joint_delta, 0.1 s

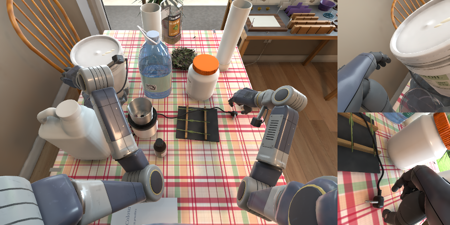R joints 30 19 -6 93 32 -85 -69, 502 -302 65, 18 -17 -97, 70 72 0, 24, tips 15 20 124, 15 74 125, 6 43 74, -10 40 66, -21 40 59. L joints -50 36 59 108 -59 -72 27, 514 304 195, 22 21 -95, -56 -77 -30, 96, tips 15 23 117, 21 -116 118, 4 -117 119, -12 -117 116, -28 -114 95. Torso joints 559. Base. Head 0 57. Camera 103 -1 657, 54 0 -84, 0 -100 0

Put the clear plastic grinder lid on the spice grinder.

R500500500500500499501501t500500500i500501500m500500500r500500500l500500500 L515508521424461488580500t500500500m500500500r500500500l500500500 E499500
